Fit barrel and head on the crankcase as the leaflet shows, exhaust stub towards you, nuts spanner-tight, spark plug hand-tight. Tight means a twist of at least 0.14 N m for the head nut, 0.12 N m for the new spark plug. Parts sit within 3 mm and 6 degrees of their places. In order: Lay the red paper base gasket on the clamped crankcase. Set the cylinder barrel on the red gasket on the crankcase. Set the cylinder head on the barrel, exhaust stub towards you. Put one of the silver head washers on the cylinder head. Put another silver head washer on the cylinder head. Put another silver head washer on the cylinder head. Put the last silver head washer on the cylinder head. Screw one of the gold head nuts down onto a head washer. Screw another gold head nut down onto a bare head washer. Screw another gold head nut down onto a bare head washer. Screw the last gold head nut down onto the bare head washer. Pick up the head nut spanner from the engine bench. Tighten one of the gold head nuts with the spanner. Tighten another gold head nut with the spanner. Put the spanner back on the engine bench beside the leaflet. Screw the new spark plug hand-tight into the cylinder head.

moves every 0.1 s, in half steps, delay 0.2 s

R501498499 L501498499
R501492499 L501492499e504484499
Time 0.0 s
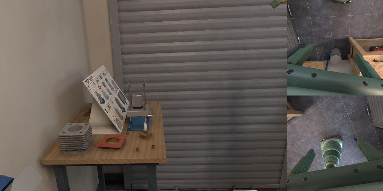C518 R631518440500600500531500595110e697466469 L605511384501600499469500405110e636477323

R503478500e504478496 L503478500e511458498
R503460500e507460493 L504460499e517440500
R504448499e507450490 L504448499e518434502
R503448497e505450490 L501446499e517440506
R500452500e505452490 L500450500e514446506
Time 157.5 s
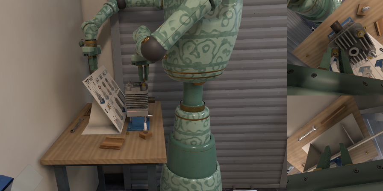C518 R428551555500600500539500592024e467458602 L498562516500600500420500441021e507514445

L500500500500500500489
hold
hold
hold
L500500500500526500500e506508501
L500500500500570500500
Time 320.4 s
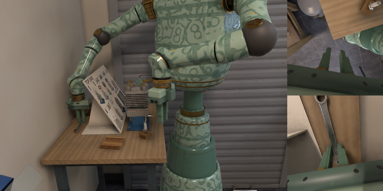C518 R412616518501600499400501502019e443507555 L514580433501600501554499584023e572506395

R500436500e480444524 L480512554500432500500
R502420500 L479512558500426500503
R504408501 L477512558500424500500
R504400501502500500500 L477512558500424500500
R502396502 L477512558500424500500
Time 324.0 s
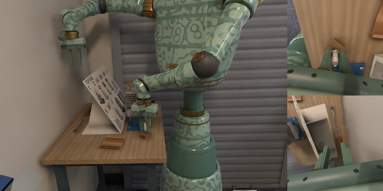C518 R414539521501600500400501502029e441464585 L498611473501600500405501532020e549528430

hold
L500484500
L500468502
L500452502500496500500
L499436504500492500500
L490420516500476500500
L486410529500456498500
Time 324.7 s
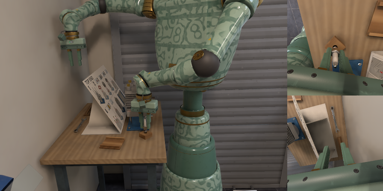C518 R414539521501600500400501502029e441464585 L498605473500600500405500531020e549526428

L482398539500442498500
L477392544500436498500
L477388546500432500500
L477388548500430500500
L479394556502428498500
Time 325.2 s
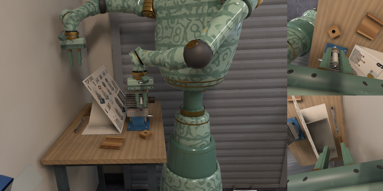C518 R414539521501600500400501502029e441464585 L493580481501600500400501491020e540517427

L483406568502426498500
L491436582500430500500
L498468589500436500500e460466567
L501500571500454500500e479496558
L501520542500474500500
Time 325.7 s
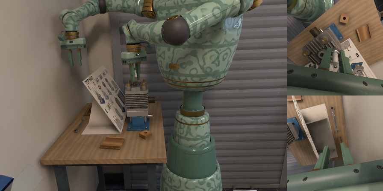C518 R414539521501600500400501502029e441464585 L488554497501600500427500431020e524499435

L501518518502488502500
hold
hold
hold
L502500500
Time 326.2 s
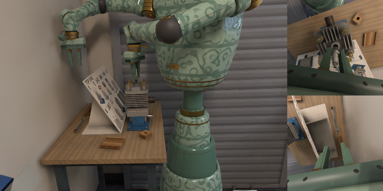C518 R414539521501600500400501502029e441463585 L488556508501600500446500416020e522499444

L502504500
L500508500
L500510500
L502510500
L502510500
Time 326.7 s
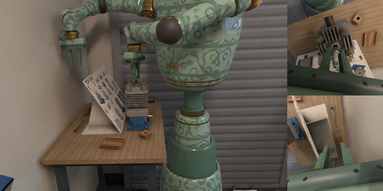C518 R414539521501600500400501502029e441463585 L488557508501600500446501416020e522500444

L500510500
L500510500
L500510500
L500510500
L502508500
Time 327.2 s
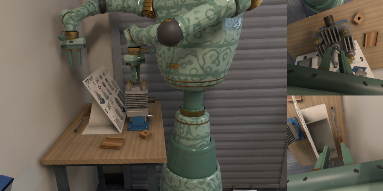C518 R414539521501600500400501502029e441463585 L488560508501600500446500416020e522502445

L500498500
hold
hold
hold
hold
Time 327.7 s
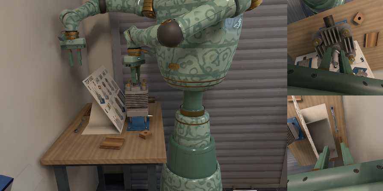C518 R414539521501600500400501502029e441464585 L488561508501600500446501416020e523502445

L500498500500546500500
L500500500500592502500
L500500500498606502500
L500500500498602500500e507518505
L500500500500578500500
L500498500500552502500
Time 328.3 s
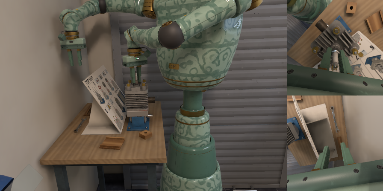C518 R414539521500600500400500502029e441463585 L488561508501600500410500456020e523504445

L500498500500540502500
L500498500500538500500
L500498500500536500500
L500498500500540502500
L500498500500566500500
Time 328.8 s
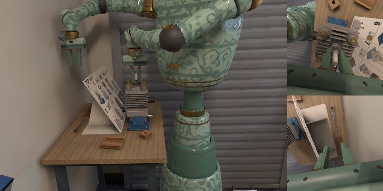C518 R414539521501600500400500502029e441464585 L489561508501600500400501507020e524507446

L500498500498594500500e507514505
L500500498500606502500
L500500498500608500500
L500500498498610500500
L500500498500610502500e509516505
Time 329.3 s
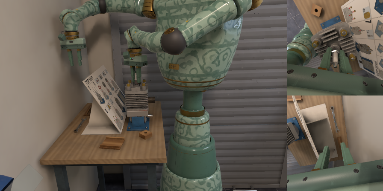C518 R414539521501600500400501502029e441464585 L489561508501600500428500569020e526509446

L500500498500610502500
L500500498498610500500
L500500498498610500500e507514507
L498500498500608502500
L498500498500610500500
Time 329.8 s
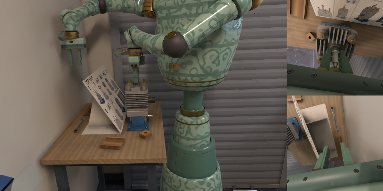C518 R414539521501600500400501502029e441464585 L489561508501600500522500597020e527512448

L498500500498610500500
L498500500500608502500e507512507
L498500500500602500500
L500500500500566500500
L500500500500524502510
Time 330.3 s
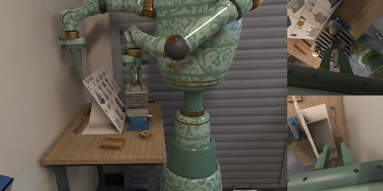C518 R414539521500600500400500502029e441463585 L489561508501600500595500532020e529516449

L500500500500504500509
hold
hold
L502498502500492500500
L500498500500454502500e500500500
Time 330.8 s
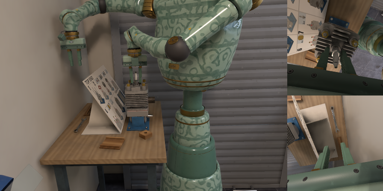C518 R414539521501600500400501502029e441463585 L488561508501600500600499503029e529516449

L500498500500412502500
L502500500500390500500
L502500500500388500500
L502500502502388500500e495492497
L500498502502386500500
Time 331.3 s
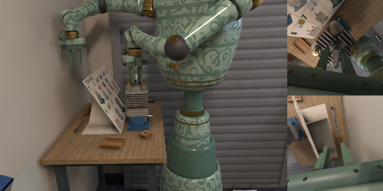C518 R414539521501600500400501502029e441463585 L488561508500600500583500555029e529515449

L500498502500386500500
L500500500500388500500e493490497
L500500500500388500500
L502498500500388500500
L502498500500388500500e493488495
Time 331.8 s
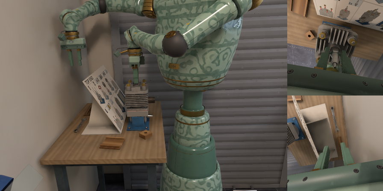C518 R414539521501600500400501502029e441463585 L488561508500600500494500600029e527512447

L500500500500388500500
L500500500500388500500
L500498500500388500500e495488495
L502498500502388500500
L502500500500388502500
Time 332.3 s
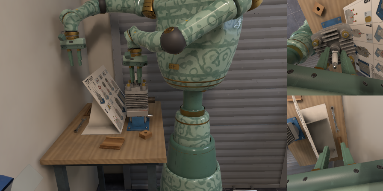C518 R414539521500600500400500502029e441464585 L488561508500600500411501545029e525508446

L500500500500386500500
L500498502502388500500e496488499
L500498500500388500500
L502500500500396500500
L502500500500436500500
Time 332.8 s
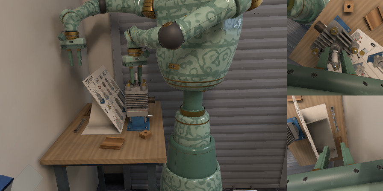C518 R414539521501600500400501502029e441464585 L488561508500600500417500445029e523504445

L502500500502478500500
hold
L500498500500500500500
hold
L500500500500500500487
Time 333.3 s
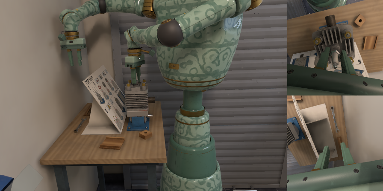C518 R414539521501600500400501502029e441463585 L488561508500600500454500411029e523502444

L502500500
hold
hold
L502500500500508500500
L502500500500548500500
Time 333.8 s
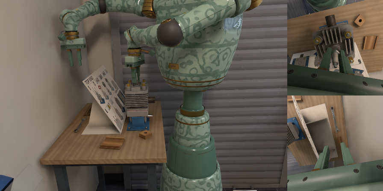C518 R414539521501600500400501502029e441463585 L488561508500600500454500411020e523502445

L502500500500588500500e507518503
L502500500500608500500
L502500498500610500500
L502500498498612500500e507518505
L500500498498612500500
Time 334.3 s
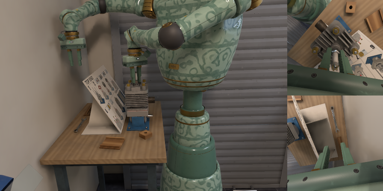C518 R414539521501600500400501502029e441464585 L488561508500600500409500458020e524504445

L500500498500612500500
L500500498498612500500
L500500498498614500500e507514507
L500500498500612500500
L498500498498612500500
